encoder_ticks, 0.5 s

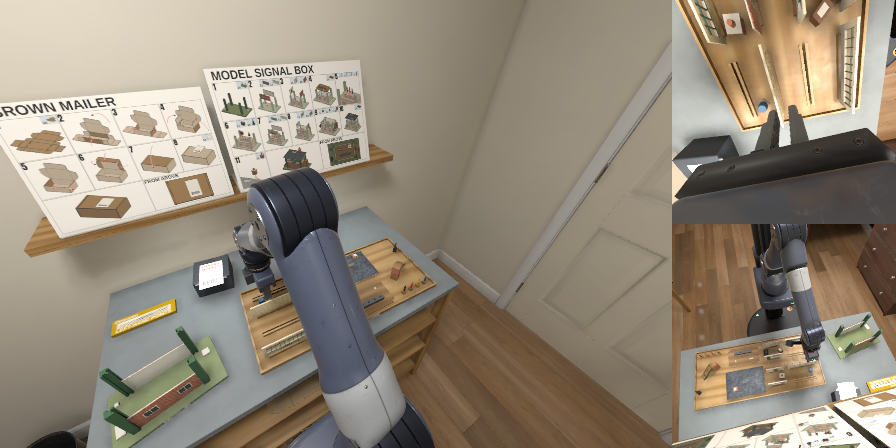R joints -7 40 85 0 55 95, 525 58 126, 0 0 -100, -100 -3 0, 16. Torso joints 516. Base. Camera 16 110 755, 68 -39 -62, -50 -87 0
1968,2506,3016,2050,2672,3133,16,516,0,0,2048

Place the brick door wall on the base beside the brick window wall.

2135,2537,3002,2046,2655,3004,16,516,0,0,2048
